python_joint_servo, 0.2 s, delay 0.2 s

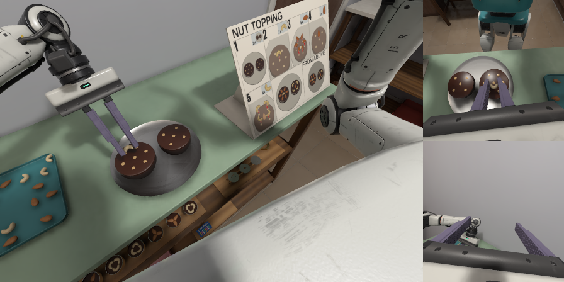R joints 52 34 5 140 -114 86 20, 447 -153 429, 79 61 -7, 61 -79 4, 128. L joints 86 9 -82 53 -68 107 -113, 458 37 81, -51 -16 -85, -30 95 0, 24. Torso joints 304. Camera 137 -32 445, 54 -26 -80, -44 -90 0
right.servo_j([0.911, 0.590, 0.087, 2.441, -1.993, 1.509, 0.355])
right.gripper.move(0.128)
left.servo_j([1.495, 0.160, -1.437, 0.932, -1.194, 1.875, -1.974])
left.gripper.move(0.024)
torso.move(0.304)

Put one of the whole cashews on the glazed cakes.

left.servo_j([1.460, 0.186, -1.441, 1.018, -1.201, 1.832, -1.931])
left.gripper.move(0.022)
